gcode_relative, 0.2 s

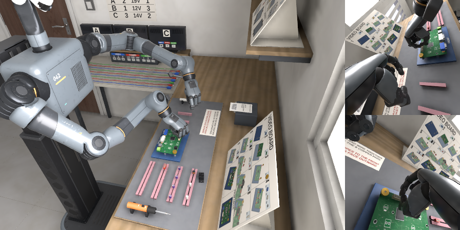R 514 138 856, 0 0 -100, 96 -27 0, 0, tips 17 41 107, 24 51 109, 6 44 64, -13 41 58. L 536 313 914, 0 -1 -100, -55 83 0, 16, tips 17 -23 108, 26 -69 109, 6 -44 75, -13 -40 66. Base. Camera 752 -691 1653, -24 75 -61, 96 26 -6

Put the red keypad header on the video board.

T1 M100 (middle) 0.0 0.0 -1.0
T1 M100 (ring) -0.1 0.8 -0.9
T2 G91 G1 X0.2 Y-0.7 Z-0.1 A0.0 B0.0 C0.0 S16.0
